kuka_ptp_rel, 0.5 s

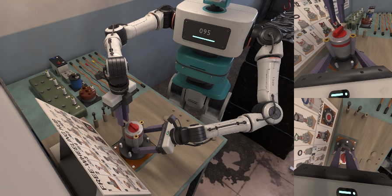R joints 87 20 -78 65 83 -98 -41, 576 -139 999, 0 0 -100, -100 10 0, 20. L joints 49 22 -63 76 92 -40 131, 559 -75 890, 24 -83 -50, -96 -27 0, 95. Torso joints 406. Base. Camera 964 210 1602, -62 -38 -68, -53 85 1

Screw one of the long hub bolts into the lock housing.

R: PTP_REL {A1 0.55, A2 0.12, A3 -1.05, A4 0.10, A5 0.79, A6 0.55, A7 -59.41}
L: PTP_REL {A1 0.02, A2 0.01, A3 -0.02, A4 0.04, A5 -0.02, A6 0.01, A7 0.05}
L: GRIP(85.7)
